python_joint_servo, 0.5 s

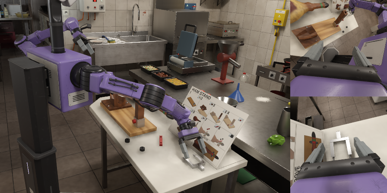R joints 85 75 61 89 20 104 103, 397 -620 54, -24 -67 -71, -94 34 0, 94. L joints 143 89 69 132 115 88 -29, 340 177 425, 7 -73 -68, -81 -44 40, 94. Torso joints 792. Base. Camera -549 -1149 774, 68 63 -38, 70 -72 4
right.servo_j([1.487, 1.312, 1.071, 1.547, 0.355, 1.822, 1.801])
right.gripper.move(0.094)
left.servo_j([2.493, 1.549, 1.203, 2.299, 2.009, 1.530, -0.502])
left.gripper.move(0.094)
torso.move(0.792)
base.move(0.000, 0.000, 0.000)

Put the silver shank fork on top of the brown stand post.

right.servo_j([1.397, 1.268, 1.067, 1.450, 0.419, 1.689, 1.877])
left.servo_j([2.493, 1.551, 1.204, 2.299, 2.008, 1.531, -0.503])
